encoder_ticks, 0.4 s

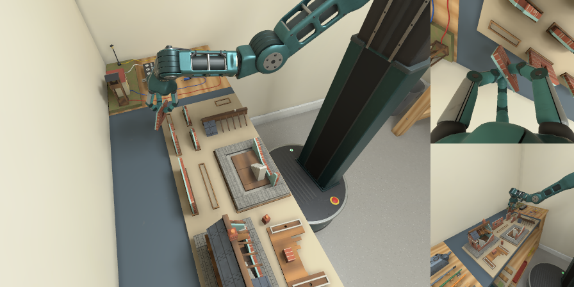R joints 15 44 56 -44 -81 -91, 637 -230 131, 25 -13 -96, 16 98 -9, 5, tips 0 -4 150, 17 10 151, -7 4 146. Torso joints 724. Base. Camera 707 403 705, -24 -55 -80, -90 44 -4
2213,2549,2680,1551,1127,1017,5,0,-4,150,17,10,151,-7,4,146,724,0,0,2048

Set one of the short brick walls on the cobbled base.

2197,2625,2550,1616,1001,1385,11,0,17,136,-12,-7,131,10,-6,133,724,0,0,2048
